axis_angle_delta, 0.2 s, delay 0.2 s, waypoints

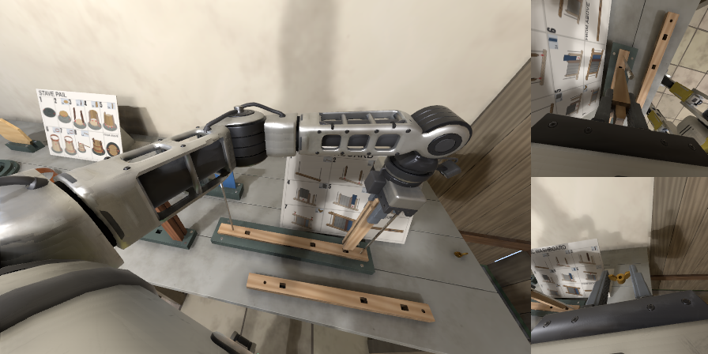R 496 -431 331, 82 39 -41, 43 -90 0, 35. L 426 -97 239, 0 1 -100, -97 -24 0, 24. Base. Head 24 45. Camera 115 33 583, 65 29 -70, 41 -91 0

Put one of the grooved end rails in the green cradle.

right position: 0.0 0.0 0.0; gripper: 2.5
left position: 0.0 -0.3 -0.1; rotation: -0.41 -0.08 -0.91 0.6; gripper: 0.0
base: 0.0 0.0 0.0
